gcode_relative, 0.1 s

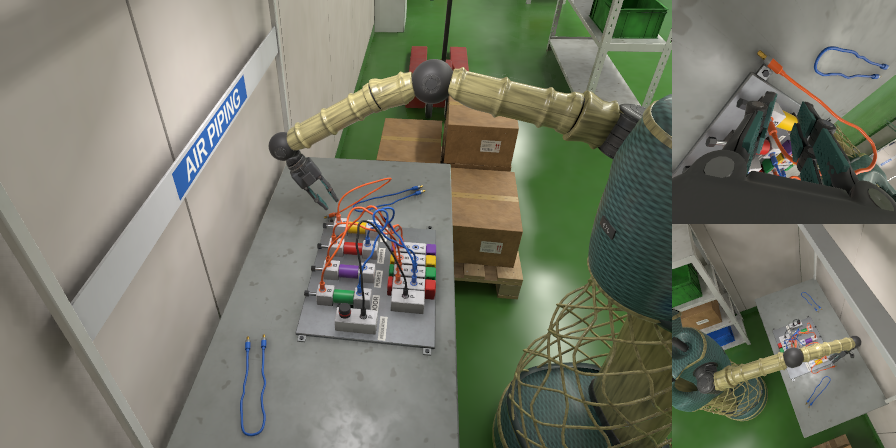R 853 -440 98, -55 12 -83, -82 -27 50, 30. Base. Camera 865 861 1078, -2 -77 -64, -100 6 -4

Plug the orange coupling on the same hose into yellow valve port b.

G91 G1 X-2.0 Y-3.0 Z-0.7 A-3.3 B0.3 C-6.2 S29.9
